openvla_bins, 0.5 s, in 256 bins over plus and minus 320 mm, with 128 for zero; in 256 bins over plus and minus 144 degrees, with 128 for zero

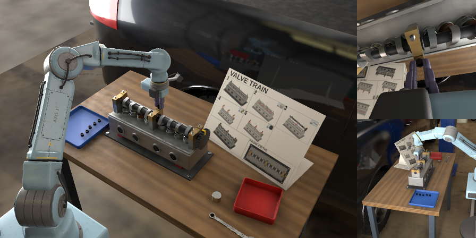R -68 -53 1368, 1 77 64, -79 -39 47, 12. Base. Camera 1030, 0 -77 -64

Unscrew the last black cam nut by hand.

128 128 128 128 120 121 0 128 128 128
